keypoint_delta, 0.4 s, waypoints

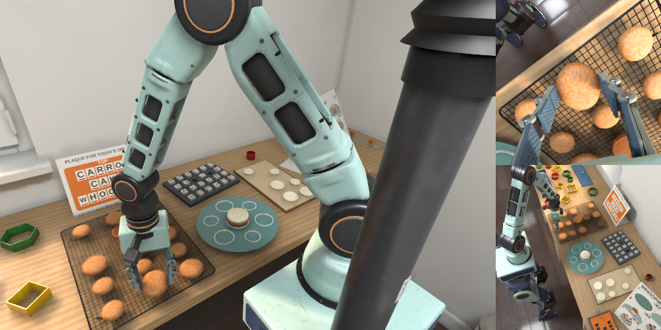R -207 594 464, -1 100 0, -96 -1 -28, 62. Base. Camera 647, 2 50 86, 100 -3 0

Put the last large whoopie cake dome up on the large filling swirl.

R540470549496500501504500503 B500500500
